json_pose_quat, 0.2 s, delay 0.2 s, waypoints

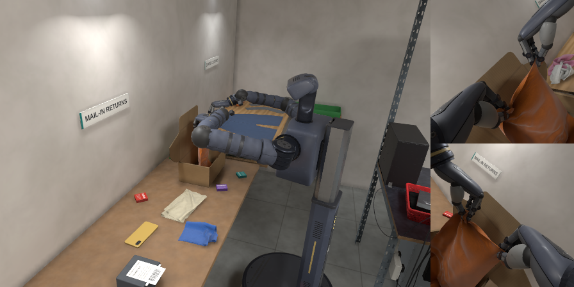R 624 -125 1118, 32 26 -91, 70 58 41, 0, tips 15 46 123, 22 53 126, 2 47 126, -12 47 122, -28 49 109. L 602 26 1101, 40 -10 -91, -88 24 -41, 0, tips 13 -38 125, 21 -50 125, 4 -49 126, -13 -47 122, -28 -49 109. Base. Camera -299 1369 1742, 47 -78 -41, -85 -52 3
{"right": {"position": [0.624, -0.125, 1.118], "rotation": [0.089, 0.416, 0.885, 0.191], "gripper": 0.000, "thumb": [0.015, 0.046, 0.123], "index": [0.022, 0.053, 0.126], "middle": [0.002, 0.047, 0.126], "ring": [-0.012, 0.047, 0.122], "little": [-0.028, 0.049, 0.109]}, "left": {"position": [0.602, 0.026, 1.101], "rotation": [0.132, -0.594, 0.776, -0.166], "gripper": 0.000, "thumb": [0.013, -0.038, 0.125], "index": [0.021, -0.050, 0.125], "middle": [0.004, -0.049, 0.126], "ring": [-0.013, -0.047, 0.122], "little": [-0.028, -0.049, 0.109]}, "base": [0.000, 0.000, 0.000]}

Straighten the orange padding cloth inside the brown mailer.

{"right": {"position": [0.630, -0.124, 1.114], "rotation": [0.095, 0.418, 0.880, 0.205], "thumb": [0.019, 0.074, 0.108], "index": [0.019, 0.032, 0.117], "middle": [0.005, 0.038, 0.121], "little": [-0.027, 0.050, 0.109]}, "left": {"position": [0.607, 0.028, 1.096], "rotation": [0.135, -0.595, 0.774, -0.167], "thumb": [0.019, -0.071, 0.109], "index": [0.019, -0.031, 0.117], "middle": [0.005, -0.040, 0.121], "ring": [-0.012, -0.047, 0.121]}}
